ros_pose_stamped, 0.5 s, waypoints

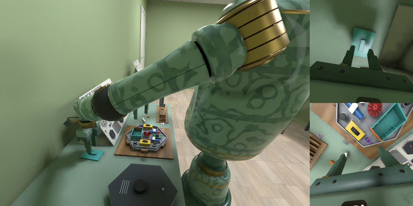R 431 -120 113, 0 0 -100, 22 98 0, 88. L 533 179 50, -1 -1 -100, 25 -97 0, 36. Base. Camera 81 569 512, 33 -86 -38, -92 -38 6
right_pose: {position: {x: 0.4312, y: -0.1199, z: 0.1134}, orientation: {x: 0.112, y: 0.994, z: 0.001, w: 0.001}}
right_gripper: {position: 0.0877}
left_pose: {position: {x: 0.5326, y: 0.1791, z: 0.0498}, orientation: {x: 0.992, y: 0.128, z: -0.003, w: 0.002}}
left_gripper: {position: 0.0358}
base: {forward: 0.0000, left: 0.0000, turn_left: 0.000}

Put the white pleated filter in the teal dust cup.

right_pose: {position: {x: 0.4580, y: -0.2100, z: 0.0843}, orientation: {x: 0.365, y: 0.931, z: 0.005, w: 0.000}}
left_pose: {position: {x: 0.5327, y: 0.1794, z: 0.0499}, orientation: {x: 0.992, y: 0.128, z: -0.002, w: 0.002}}
base: {forward: 0.0001, left: 0.0003, turn_left: 0.000}
